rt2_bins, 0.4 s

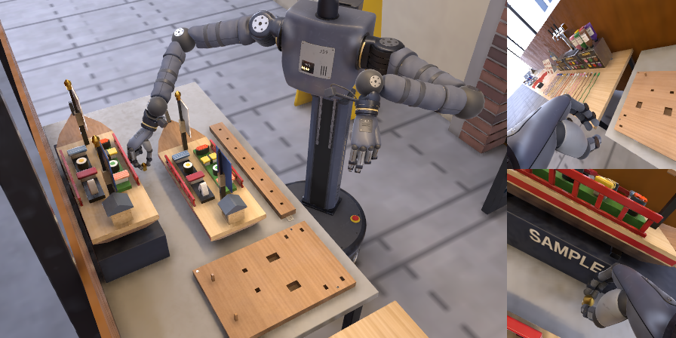R 557 -480 39, 13 20 -97, 84 -54 0, 15, tips 16 32 125, 24 61 125, 6 62 126, -10 40 61, -21 40 55. L 535 290 337, 8 1 -100, -93 -35 -8, 13, tips 15 -33 124, 24 -61 125, 6 -61 125, -10 -40 66, -21 -39 59. Base. Camera 1518 523 1205, -65 -36 -67, -48 88 -1

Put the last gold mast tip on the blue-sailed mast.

0 129 144 203 128 128 128 254 129 130 127 127 126 127 128 128 128 128 129 126 127 128 126 128 128 128 128 128 128 219 128 128 128 128 128 128 128 128 128 128 128 128 128 128 128 128 128 128
